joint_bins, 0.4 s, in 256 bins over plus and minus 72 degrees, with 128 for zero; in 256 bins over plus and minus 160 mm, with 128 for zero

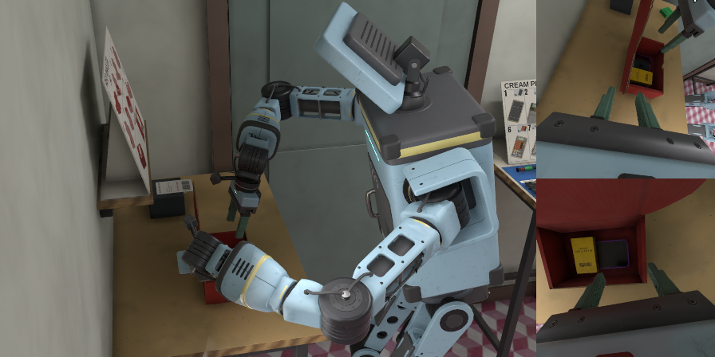R joints 99 30 -96 109 70 -79 66, 462 -91 119, 25 4 -97, 27 -96 2, 74. L joints 81 46 -67 87 110 -67 -51, 537 166 182, 6 -71 -70, -99 -13 5, 36. Torso joints 494. Base. Camera 451 1344 1089, -5 -87 -50, -100 5 0

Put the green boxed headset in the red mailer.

129 159 127 136 139 132 84 171 128 128 128 128 128 128 128 84 128 128 128 128
